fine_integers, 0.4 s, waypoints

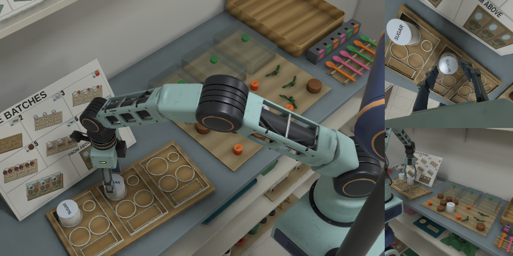R 524 343 85, -1 0 -100, 71 -71 0, 68. Base. Camera -168 673 1251, 46 -42 -79, -67 -74 0
52386,34257,8545,29026,11991,-108,6816,0,0,0

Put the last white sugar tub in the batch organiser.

51308,28037,12811,29605,10461,-86,7213,-1,-3,0
